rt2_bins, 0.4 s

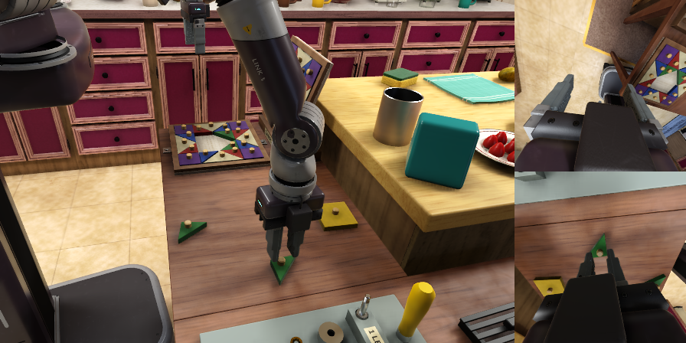R 377 -446 53, -1 -1 -100, -100 9 1, 26. L 450 282 196, 1 0 -100, 0 -100 0, 94. Base. Camera 132 -820 502, 37 74 -55, 91 -42 5

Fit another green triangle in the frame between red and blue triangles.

0 129 129 128 128 128 128 184 128 128 128 128 128 128 0 128 128 128
